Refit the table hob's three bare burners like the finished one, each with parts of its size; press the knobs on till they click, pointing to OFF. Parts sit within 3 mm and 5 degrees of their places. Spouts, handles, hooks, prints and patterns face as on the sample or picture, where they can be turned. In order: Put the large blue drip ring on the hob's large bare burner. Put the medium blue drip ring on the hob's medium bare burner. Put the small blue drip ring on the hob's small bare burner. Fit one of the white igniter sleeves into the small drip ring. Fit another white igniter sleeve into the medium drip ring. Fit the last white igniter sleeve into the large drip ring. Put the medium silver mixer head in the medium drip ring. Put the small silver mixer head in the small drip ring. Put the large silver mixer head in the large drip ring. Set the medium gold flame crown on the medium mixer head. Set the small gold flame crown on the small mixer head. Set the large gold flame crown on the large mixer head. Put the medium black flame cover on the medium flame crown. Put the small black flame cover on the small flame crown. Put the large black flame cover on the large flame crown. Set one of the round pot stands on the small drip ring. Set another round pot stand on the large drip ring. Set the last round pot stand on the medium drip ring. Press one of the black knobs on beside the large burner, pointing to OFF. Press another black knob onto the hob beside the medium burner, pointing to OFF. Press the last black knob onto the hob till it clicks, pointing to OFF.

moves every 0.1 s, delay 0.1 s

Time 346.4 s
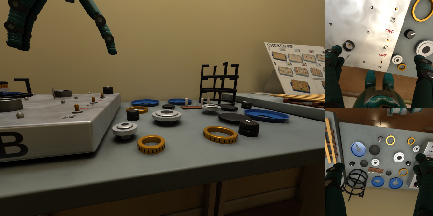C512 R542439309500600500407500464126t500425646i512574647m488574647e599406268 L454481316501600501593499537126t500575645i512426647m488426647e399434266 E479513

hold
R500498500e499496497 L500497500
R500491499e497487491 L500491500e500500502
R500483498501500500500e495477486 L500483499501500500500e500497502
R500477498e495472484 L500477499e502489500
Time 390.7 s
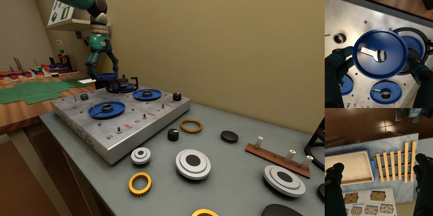C526 R599490173500600500430500571126t500425646i512574647m488574647e580465108 L438524388495600502544500590093t500559645i512449647m488450647e403451324 E545526

B484473528
B487479522
B491487514
hold
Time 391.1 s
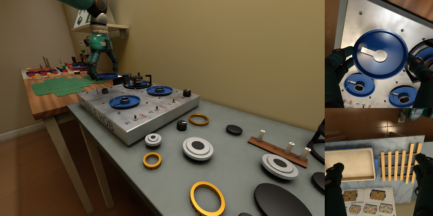C526 R599490173500600501430499571126t500425646i512574647m488574647e580465109 L438524388495600503544500590093t500559645i512449647m488450647e403451325 E545526

hold
hold
hold
hold
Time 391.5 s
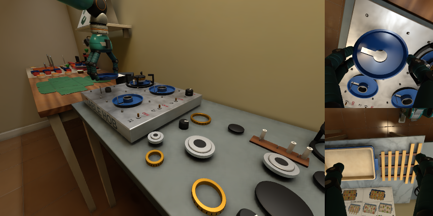C526 R599490173500600500430500571126t500425646i512574647m488574647e580465108 L438524388495600502544500590093t500559645i512449647m488450647e403451324 E545526

hold
hold
hold
L499506501
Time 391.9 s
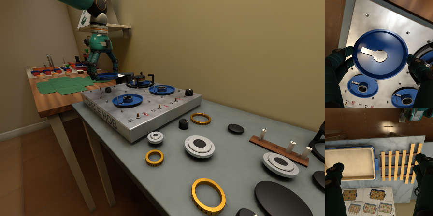C526 R599490173500600500430500571126t500425646i512574647m488574647e580465108 L438524388495600502544500590093t500559645i512449647m488450647e403451324 E545526

L497511501
L497513501
L498511501
L499507501
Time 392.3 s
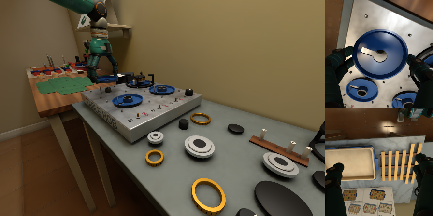C526 R599490173500600500430500571126t500425646i512574647m488574647e580465108 L437528388495600502544500590093t500559645i512449647m488450647e403452325 E545526

hold
hold
hold
L500500500501499499500
L500501499502499498500
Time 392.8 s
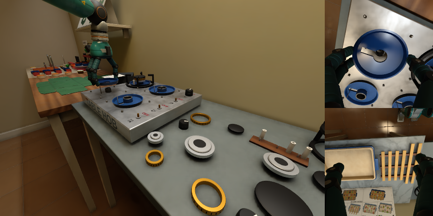C526 R599490173500600500430500571126t500425646i512574647m488574647e580465108 L437530389495600502544500590093t500559645i512449647m488450647e404453325 E545526

L500507499502499499500
L500512500
L500513500
L500510500
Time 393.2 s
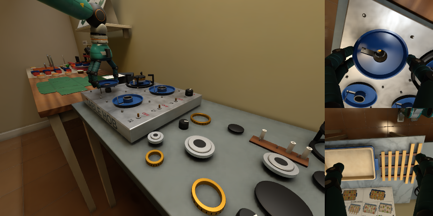C526 R599490173500600500430500571126t500425646i512574647m488574647e580465108 L437533388496600504543498590093t500559645i512449647m488450647e403453325 E545526

L500509500
L499509500
L500509500
L500508500
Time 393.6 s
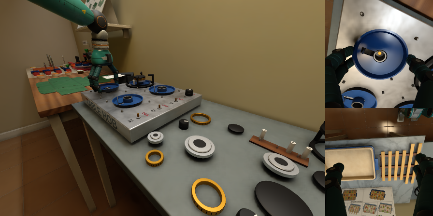C526 R599490173500600500430500571126t500425646i512574647m488574647e580465108 L437537389496600504543498590093t500559645i512449647m488450647e403455325 E545526

L500506499
L500504499
hold
hold
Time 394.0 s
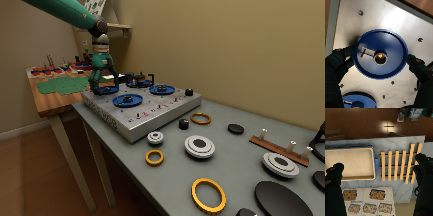C526 R599490173500600500430500571126t500425646i512574647m488574647e580465108 L437540388496600504543498590093t500559645i512449647m488450647e404456325 E545526

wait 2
Lt500494501i500504500m500504500
Lt500499500i500500501m500500501
L500499500t500501500i500498500m500498500
Lt500503500i500497500m500497500
L500497501t500504500i500497500m500497500
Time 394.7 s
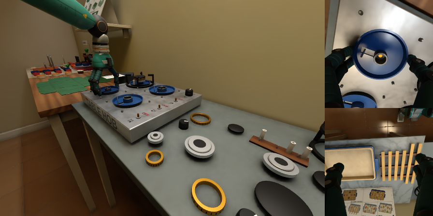C526 R599490173500600500430500571126t500425646i512574647m488574647e580465108 L437540388496600504543498590095t500560645i512448647m488448647e404456326 E545526

L500494501t500506500i500491500m500491500
L500489500t500502500
L500487499t500499500
L500491500
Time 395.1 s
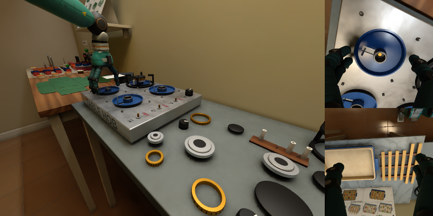C526 R599490173500600500430500571126t500425646i512574647m488574647e580465108 L437537388496600505543498590108t500566645i512440647m488441647e403455325 E545526

Lt500498500
hold
hold
L503487498500504500500t500495500i500503500m500503500
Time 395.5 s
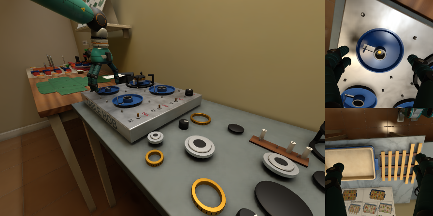C526 R599490173500600500430500571126t500425646i512574647m488574647e580465108 L437535388496600505543498590107t500563645i512438647m488439647e403454325 E545526

L509475495499508500500t500488500i500511500m500511500
L520476490499510500500i500511500m500511500
L532485484499511500500t500492500i500511500m500511500
L542491479499512500500t500495500i500511500m500511500
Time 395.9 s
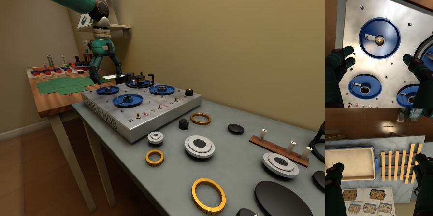C526 R599490173500600500430500571126t500425646i512574647m488574647e580465108 L443527385496600504553498585087t500552645i512448647m488449647e402452324 E545526

L548496476499512500500t500496500i500511500m500511500
L550499475499512500500t500494500i500511500m500512500
L549500474499511500500t500492500i500512500m500512500e519503510
L549500474499511500500t500491500i500512500m500512500
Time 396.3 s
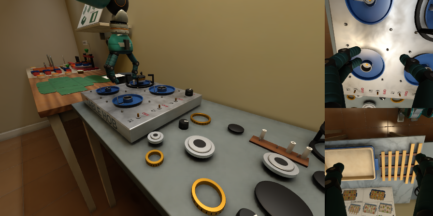C526 R599490173500600500430500571126t500425646i512574647m488574647e580465108 L464525375497600504568499574068t500547645i512461647m488462647e407453327 E545526

L550501475499512500500t500491500i500512500m500512500
L550502475499512500500t500488500i500513500m500512500
L550502475499511500500t500488500i500511500m500507500
L549502474499511500500t500488500i500506500m500506500
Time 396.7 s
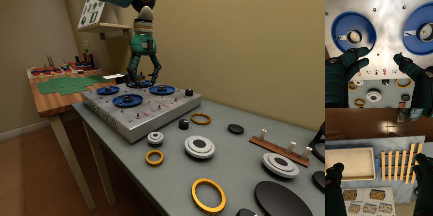C526 R599490173500600500430500571126t500425646i512574647m488574647e580465108 L485525364497600503580500561041t500534646i512476647m488476647e418455332 E545526

L549503474499512499500t500488500i500504500m500504500
L549504475499512499500t500498499i500504499m500504499e538506507
L550504475499512499500t500498500i500501500m500502500
L550504475499511500500t500498499i500502499m500502499
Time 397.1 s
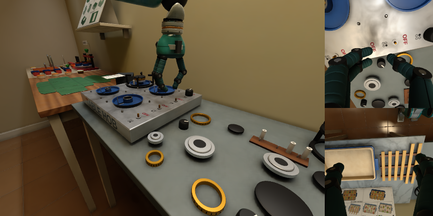C526 R599490173500600500430500571126t500425646i512574647m488574647e580465108 L507527352498600502589501546026t500524645i512482647m488481647e433459336 E545526

L549505475500511500500t500493499i500504499m500504499
L549506474500512499500t500501500i500500499m500501500
L549507475499512499500t500498500i500501500m500502500
L549507475499512500500t500500501i500498501m500498501
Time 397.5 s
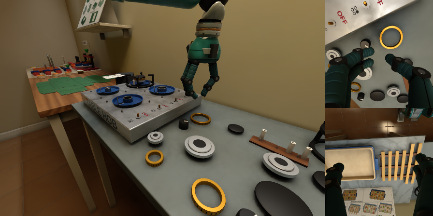C526 R599490173500600500430500571126t500425646i512574647m488574647e580465108 L529529341499600501596501529021t500521645i512483646m488483646e453463336 E545526

L549508475500512500500i500498501
L549508475500511499500
L549509475500511499500m500499500
L548510475500512499500
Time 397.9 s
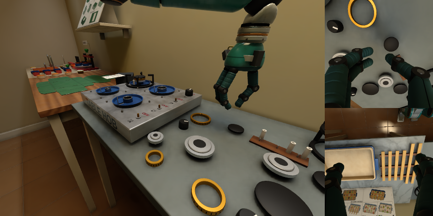C526 R599490173500600500430500571126t500425646i512574647m488574647e580465108 L550533331499600501599501513022t500520646i512482647m488482647e474467331 E545526

L544513477500512499500
L532518483499511499500
L520519490500510499500
L509513496500506499500
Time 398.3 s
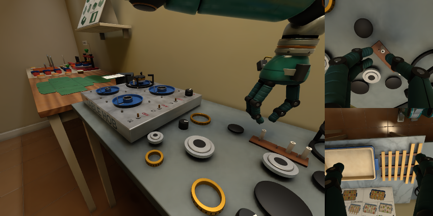C526 R599490173500600500430500571126t500425646i512574647m488574647e580465108 L566539322499600500600501495022t500520646i512482647m488481647e491472320 E545526

hold
hold
hold
L500504498
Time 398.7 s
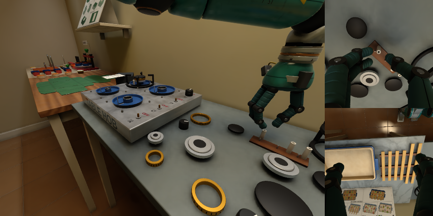C526 R599490173500600500430500571126t500425646i512574647m488574647e580465108 L568541321500600500600500492022t500520646i512482647m488481647e494474318 E545526

L501508496
L501512496
L500513499
L500510500
